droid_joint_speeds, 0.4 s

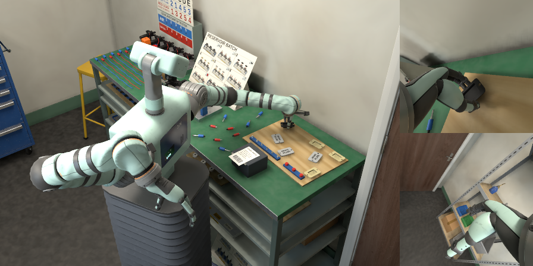R joints 44 127 -11 98 150 -94 41, 356 -432 504, 0 0 -100, 100 0 0, 81, tips 13 -10 103, 18 89 104, 3 90 105. L joints 3 60 6 83 70 -127 150, 312 660 35, 1 -1 -100, 45 -89 1, 37, tips 13 -14 105, 20 -63 106, 6 -64 105. Torso joints 311. Base. Camera 768 -1016 1284, -39 69 -60, 88 46 -4

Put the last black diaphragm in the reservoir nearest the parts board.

[0.00, 0.00, 0.00, 0.00, 0.00, 0.00, 0.00, 0.00, 0.000, 0.000, 0.000, 0.000, 0.000, 0.000, 0.000, 0.000, 0.000, -0.01, 0.06, 0.11, 0.11, 0.19, -0.24, 0.10, 0.58, 0.000, 0.000, 0.000, 0.000, 0.003, 0.000, 0.000, 0.000, 0.000, 0.000, 0.000, 0.000, 0.000]
